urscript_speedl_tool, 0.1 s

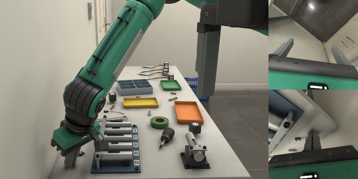R -167 408 588, -28 94 21, -60 0 -80, 2. L 115 100 240, 0 100 0, 52 0 -86, 110. Camera 423, 0 34 94, 100 0 0

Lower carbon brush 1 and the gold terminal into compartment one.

speedl(in_tool([-0.046, -0.026, -0.099, 0.11, 0.01, 0.04]), a=5) # right
rq_move(248) # right
speedl(in_tool([0.000, 0.000, 0.000, 0.00, 0.00, 0.00]), a=5) # left
rq_move(0) # left
